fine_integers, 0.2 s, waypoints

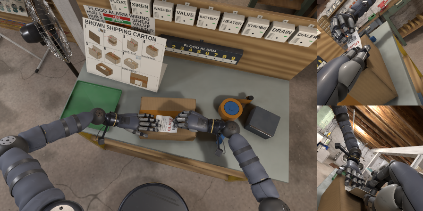R 500 51 145, -8 73 -68, -8 68 73, 0, tips 14 40 123, 21 53 125, 4 56 125, -11 50 120, -27 52 109. L 446 208 53, 12 -37 -92, -26 88 -39, 30, tips 55 -104 75, 27 -144 96, 5 -154 101, -17 -146 96, -40 -122 86. Base. Camera 242 35 992, 35 13 -93, 34 -94 -1
49989,5130,14500,1588,-28368,-12335,0,1352,3981,12274,2079,5326,12529,382,5625,12474,-1134,4976,11968,-2699,5226,10918,44631,20787,5264,-4334,29843,-6090,3034,5525,-10369,7454,2701,-14378,9644,483,-15428,10059,-1750,-14585,9590,-3968,-12168,8582,0,0,0

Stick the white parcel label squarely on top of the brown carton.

50094,5174,14786,1609,-28358,-12320,3001,1453,2081,12374,2070,6863,12555,297,6709,12499,-1234,6476,12068,-2799,6626,10918,44607,20996,4866,-4402,29968,-5836,2807,5526,-10367,7455,2705,-14185,9883,483,-15077,10516,-1750,-14110,10175,-3984,-12265,8462,0,0,-1
